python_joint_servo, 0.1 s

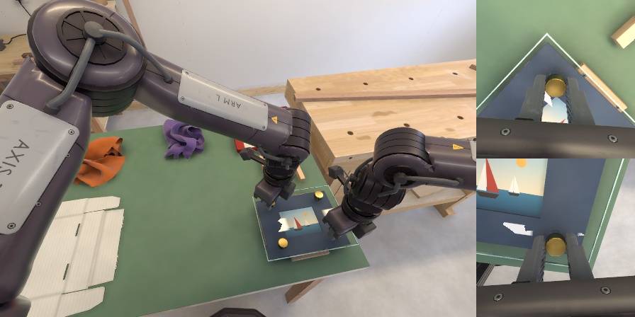R joints 107 60 -122 128 -72 -4 -51, 357 -238 57, 0 0 -100, 45 -89 0, 22. L joints 110 -9 -124 87 -54 21 58, 436 -78 57, 0 1 -100, 78 -62 0, 21. Torso joints 716. Base. Head 2 50. Camera 133 0 603, 64 2 -77, 4 -100 0
right.servo_j([1.867, 1.046, -2.126, 2.236, -1.249, -0.068, -0.898])
right.gripper.move(0.022)
left.servo_j([1.919, -0.150, -2.164, 1.518, -0.943, 0.369, 1.013])
left.gripper.move(0.021)
torso.move(0.716)
base.move(0.000, 0.000, 0.000)
head.move(0.036, 0.872)

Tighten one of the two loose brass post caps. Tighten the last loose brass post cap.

right.servo_j([1.830, 1.056, -2.088, 2.238, -1.263, -0.086, -0.380])
right.gripper.move(0.000)
left.servo_j([1.951, -0.174, -2.209, 1.521, -0.884, 0.408, 0.530])
left.gripper.move(0.000)
torso.move(0.718)
